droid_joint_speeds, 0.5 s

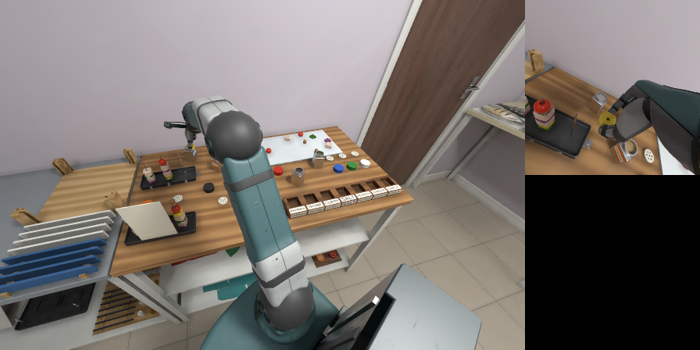R joints 12 30 82 28 25, 726 -119 1027, 15 23 -96, 84 -53 0, 14, tips 15 25 124, 15 65 126, 6 45 63. Torso joints 565. Base. Head -42 44. Camera 1 118 1521, 54 -48 -69, -67 -74 0

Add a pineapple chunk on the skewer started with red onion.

[-0.31, 0.22, -0.54, 0.32, 0.00, 1.00, 0.000, 0.000, 0.000, 0.000, 0.000, 0.000, 0.000, 0.000, 0.000, 0.000, 0.000, 0.000, 0.000, 0.00, 0.00]
